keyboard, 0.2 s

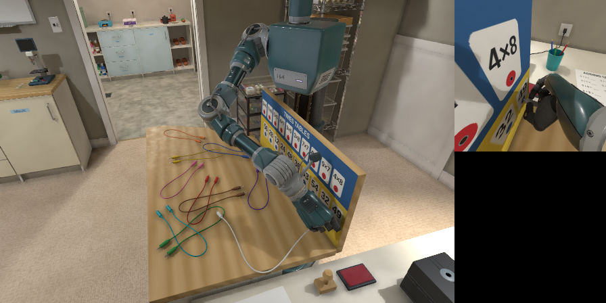R 280 612 531, 53 83 18, 33 -1 -94, 1, tips 17 35 106, 19 57 108, 7 45 62, -10 43 56, -22 41 51. Base. Camera 689, -2 55 84, 100 4 0

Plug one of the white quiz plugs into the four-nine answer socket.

> x1
